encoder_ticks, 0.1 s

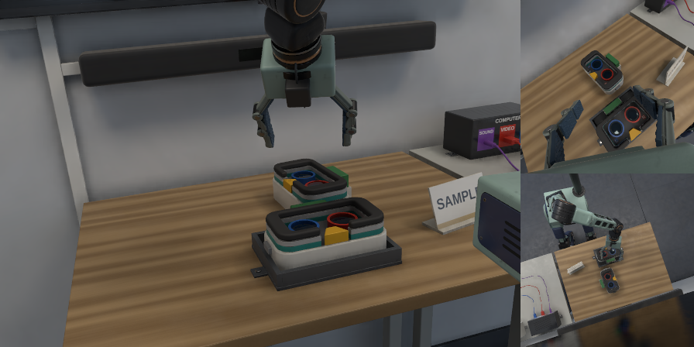R joints -13 29 46 125 -77 57 -47, 418 252 191, 56 -20 -81, -34 -94 0, 110. Torso joints 354. Camera -322 452 409, 93 -15 -34, -18 -98 -7
1897,2383,2576,3469,1166,2701,1516,110,354

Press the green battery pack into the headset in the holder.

done
